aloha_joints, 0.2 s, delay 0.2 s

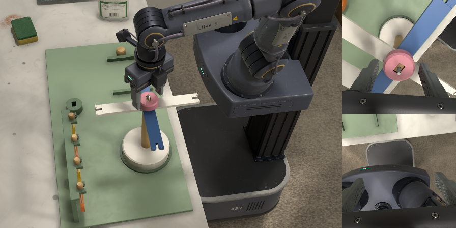R joints -46 -3 -1 105 -14 93 46, 263 -105 331, 0 0 -100, 0 -100 0, 110. L joints 16 6 10 95 -22 78 -60, 401 334 249, 0 0 -100, -85 -52 0, 62. Torso joints 455. Camera 556 1132 1216, -16 -60 -78, -98 18 7
[0.277, 0.109, 0.180, 1.657, -0.381, 1.358, -1.042, 0.57, -0.805, -0.056, -0.017, 1.826, -0.245, 1.624, 0.807, 1.00, 0.455]

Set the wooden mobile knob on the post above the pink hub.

[0.160, 0.187, 0.212, 1.567, -0.395, 1.426, -0.600, 0.57, -0.805, -0.056, -0.017, 1.827, -0.245, 1.624, 0.807, 1.00, 0.455]
